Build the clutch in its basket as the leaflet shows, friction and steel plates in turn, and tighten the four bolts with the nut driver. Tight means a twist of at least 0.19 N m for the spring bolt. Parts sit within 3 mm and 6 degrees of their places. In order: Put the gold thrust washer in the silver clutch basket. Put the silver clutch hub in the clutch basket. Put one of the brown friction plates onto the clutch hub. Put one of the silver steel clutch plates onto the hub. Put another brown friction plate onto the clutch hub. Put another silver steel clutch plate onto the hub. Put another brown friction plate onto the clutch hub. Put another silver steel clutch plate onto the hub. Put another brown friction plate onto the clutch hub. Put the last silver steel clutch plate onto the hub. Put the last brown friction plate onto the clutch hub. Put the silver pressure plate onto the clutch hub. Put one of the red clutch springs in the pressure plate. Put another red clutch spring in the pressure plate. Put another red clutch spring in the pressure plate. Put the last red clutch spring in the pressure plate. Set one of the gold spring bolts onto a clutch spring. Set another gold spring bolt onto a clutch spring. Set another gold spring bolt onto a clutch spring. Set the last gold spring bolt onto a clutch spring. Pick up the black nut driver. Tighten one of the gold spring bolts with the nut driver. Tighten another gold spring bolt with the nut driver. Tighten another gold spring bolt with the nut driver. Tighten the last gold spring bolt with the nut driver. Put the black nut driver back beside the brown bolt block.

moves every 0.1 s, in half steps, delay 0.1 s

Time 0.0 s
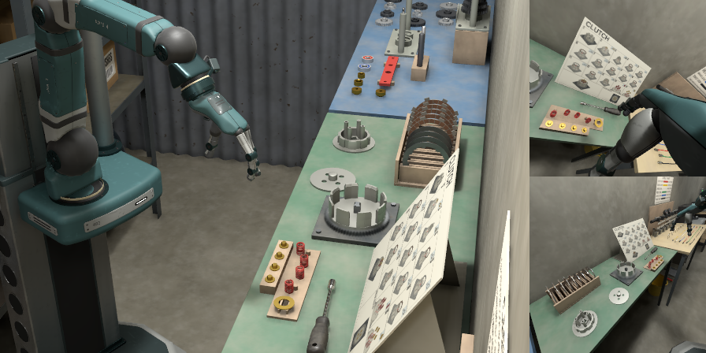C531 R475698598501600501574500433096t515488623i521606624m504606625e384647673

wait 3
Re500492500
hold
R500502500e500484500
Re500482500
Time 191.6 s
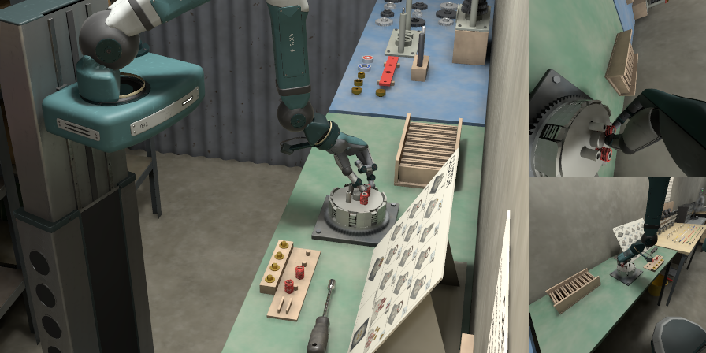C531 R545741646540582459571500570004t515534625i515562625m507544567e492608643

Rt500498500i500502500
Rt500496500i500504500
Rt501493500i500506500m500500502
Rt501493500i500504500m500499503
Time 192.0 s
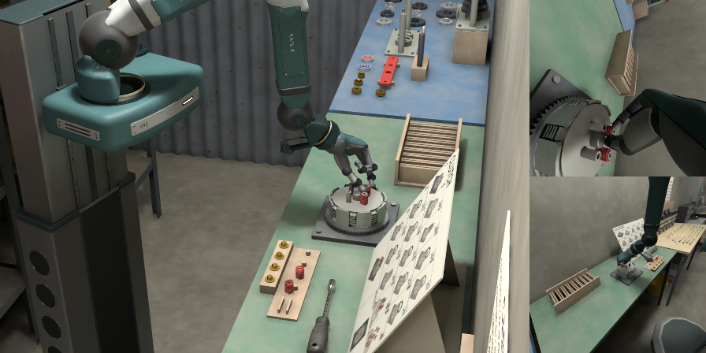C531 R545741646540582459571500570007t514532624i515564625m507544567e492608643

Rt501494500m499499505
Rt502496500
hold
Rm500500502
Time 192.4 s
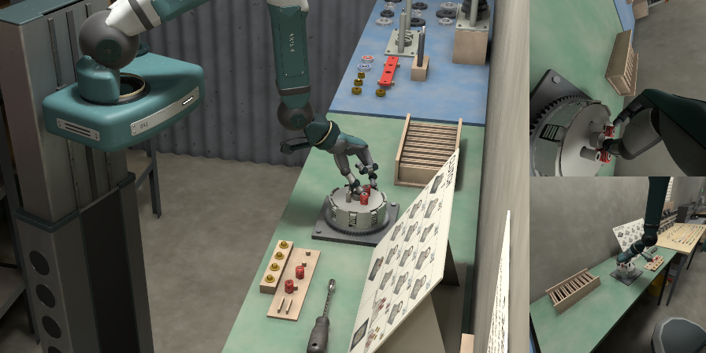C531 R545741646540582459571500570015t515526624i515568625m506543572e492608643

R500490500i500499500
R500472500m500501502
R496458495502502499500t500500501
R490452486502506501500t499502500
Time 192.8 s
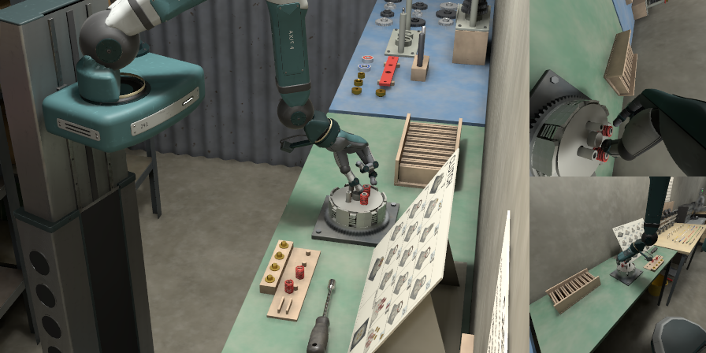C531 R545738646540582459571500571016t516524624i516568625m506543574e490606642

R482466472507512502500
R473490456510520505500
R460512434514530506500
R447524415519538507500
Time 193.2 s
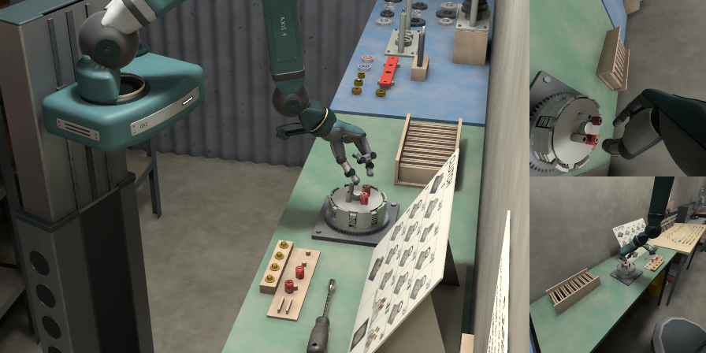C531 R542732641535585460577499564015t515526624i516567625m506544574e486599639

R436530400521548508500
R431530389523554508500
R429532383525558507500
R427532382524560505500
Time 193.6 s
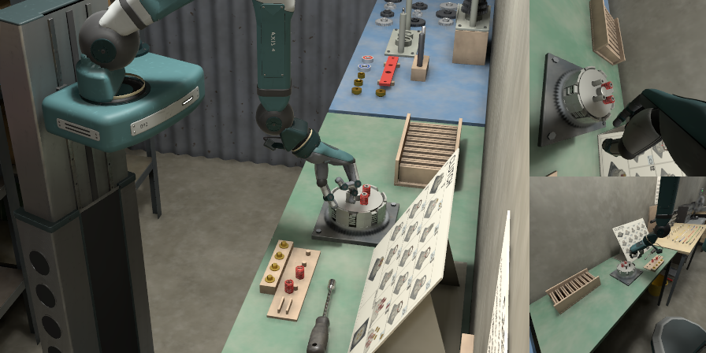C531 R529738622518592465593496536015t515526624i516567625m506544574e487601627

R425534382524562505500
R424532380524566504500
R428530387523564502500
R436528400519556501500
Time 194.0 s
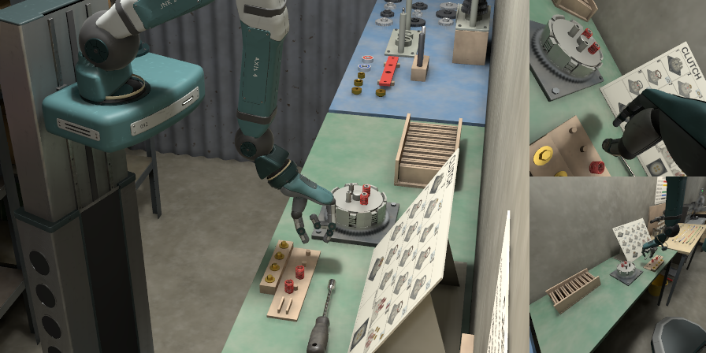C531 R512745596500598481599497485015t515526624i516567625m506544574e485606603

R447524417515546500500
R461516438508532500500
R474508462504520499500
R486504481
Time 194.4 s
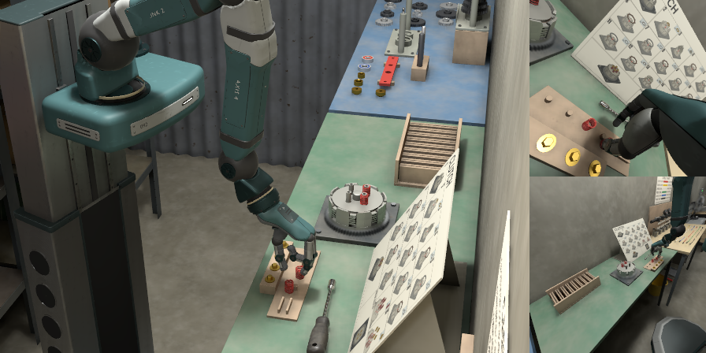C531 R503750583496600492591500458015t515526624i516567625m506544574e482609594

R496500493
hold
hold
hold
R498512499
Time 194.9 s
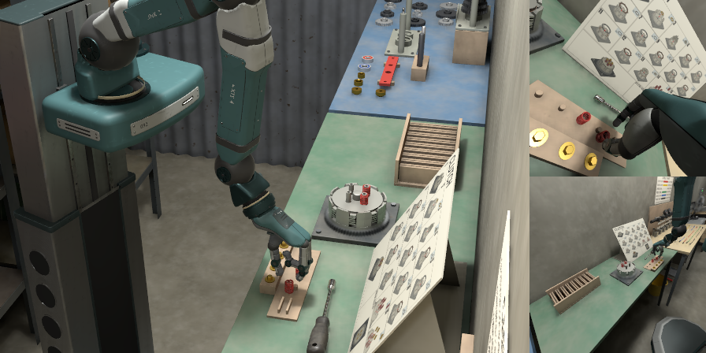C531 R502750581496600492589500455015t515526624i516567625m506544574e481609592

R498522499
R499526498
R499522498
hold
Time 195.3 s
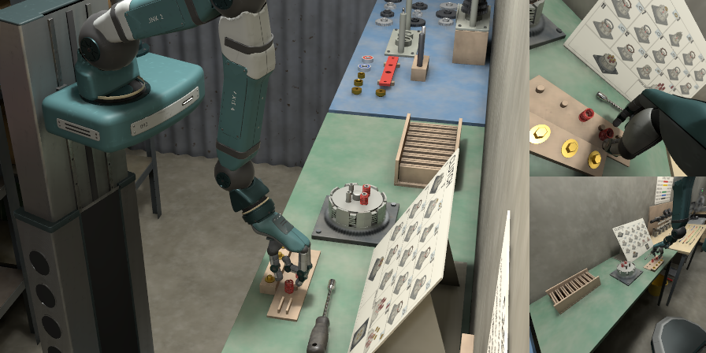C531 R502754580496600492589500455015t515526624i516567625m506544574e482614590

R500504500
R500500500
hold
hold
Rt500505500i500495500
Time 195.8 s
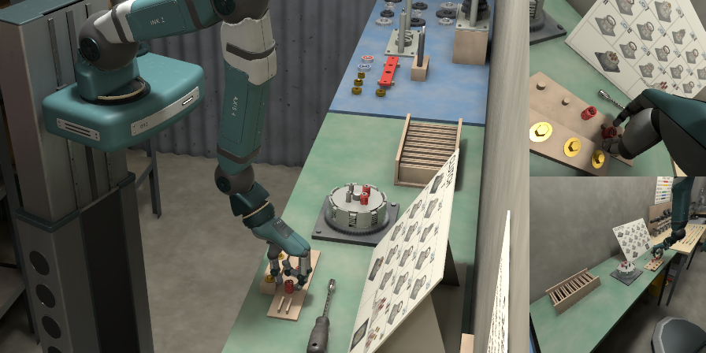C531 R502755580496600492589500455014t515526624i516567625m506544574e483615590

hold
Ri500495500
Rt500504500i500494500
Rt500504500i500495500
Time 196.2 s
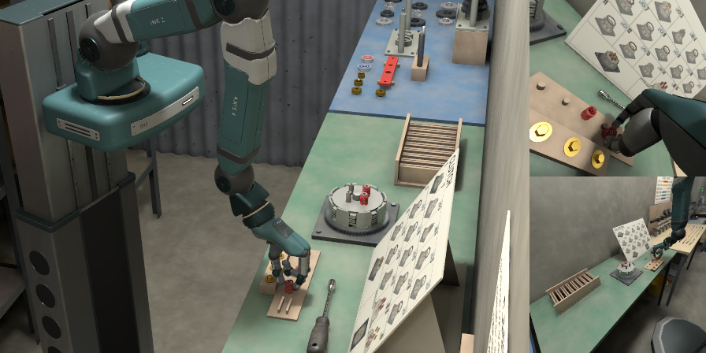C531 R502755580496600492589500455007t515531624i516562626m506544574e483615590

Rt499500500i500498500
Rt500504499i501495498m500500499
Rt501508498i502492497m500500497
R500490500i501493497
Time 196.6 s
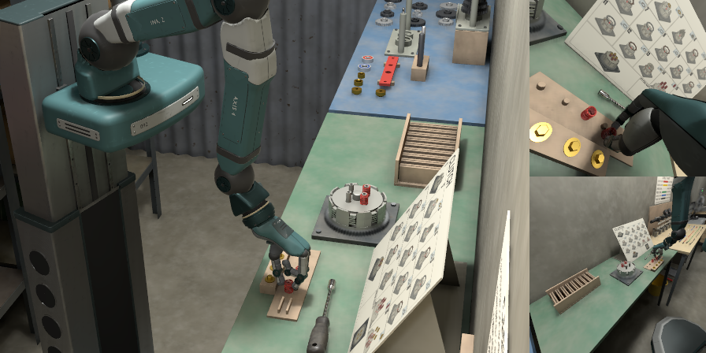C531 R502755580496600492589500455006t515531625i516560626m506544574e483615590

R500472500t501509497i501493498m500500497
R505460509500498500500m500500497
R513460523501494502500t501506498i501495499m500500497
R527464542501486502500t500503499i500496499m500500497
